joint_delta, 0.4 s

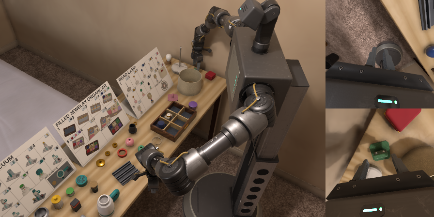R joints 43 74 -114 55 -22 21 -110, 234 -754 74, 0 0 -100, -33 95 0, 65. L joints 70 40 -108 95 -60 -17 -33, 456 303 132, 0 0 -100, 8 -100 0, 20. Torso joints 932. Base. Camera 378 1030 1410, 4 -70 -71, -100 -6 1

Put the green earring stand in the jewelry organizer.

R445449508429542527526500 B500500500
